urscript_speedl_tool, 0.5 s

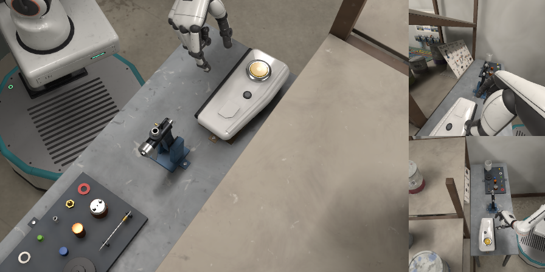R 82 995 726, 40 86 -31, -57 -3 -82, 45, tips 21 21 177, 21 112 178, 9 62 105, -14 57 94, -31 56 84. Camera 1198, 5 89 45, 100 -5 0

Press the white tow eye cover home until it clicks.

speedl(in_tool([-0.002, -0.001, -0.008, 0.00, 0.00, 0.00]), a=5)
rq_move(171)
set_thumb([0.000, 0.000, 0.000])
set_index([0.000, 0.000, 0.000])
set_middle([0.000, 0.000, 0.000])
set_ring([0.000, 0.000, 0.000])
set_little([0.000, 0.000, 0.000])
